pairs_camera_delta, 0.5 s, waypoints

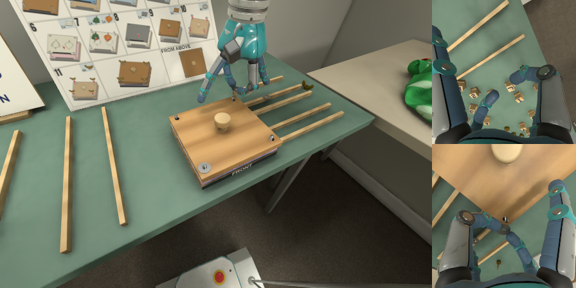R 42 -115 367, -5 66 75, -47 -68 57, 15, tips 0 -15 110, 80 0 120, 0 14 111, -83 0 119. L -397 85 118, -1 64 76, 64 59 -49, 26, tips 0 20 111, 95 0 110, 0 -20 111, -90 0 114. Base. Head -20 50. Camera 1074, 0 -64 -77

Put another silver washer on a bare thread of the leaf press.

R: position x=-6 y=+7 z=+11 grip=-15 thumb thumb_x=+0 thumb_y=+2 thumb_z=-1 index index_x=+1 index_y=+0 index_z=+0 middle middle_x=+0 middle_y=-5 middle_z=-3 ring ring_x=-4 ring_y=+0 ring_z=-3 | L: position x=+0 y=+0 z=+0 grip=-1 thumb thumb_x=+0 thumb_y=+0 thumb_z=+0 index index_x=+1 index_y=+0 index_z=-1 middle middle_x=+0 middle_y=+0 middle_z=+0 ring ring_x=-4 ring_y=+0 ring_z=-3 | base forward=+0 left=+0 turn_left=+0.0
